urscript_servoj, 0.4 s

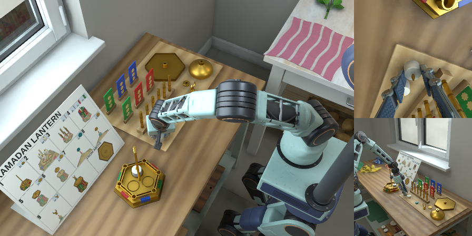R joints -54 48 -40 111 22 25 57, 514 101 43, 22 -26 -94, 77 63 0, 34. Torso joints 343. Base. Camera 70 757 1242, 29 -51 -81, -87 -50 1
servoj([-0.9480, 0.8345, -0.7015, 1.9398, 0.3818, 0.4384, 0.9988])
rq_move(192)
set_torso([0.343])
set_base([0.000, 0.000, 0.0000])

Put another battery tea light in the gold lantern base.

servoj([-0.9636, 0.8168, -0.7185, 1.9440, 0.3723, 0.4559, 1.0034])
rq_move(210)
set_base([0.000, 0.000, 0.0001])
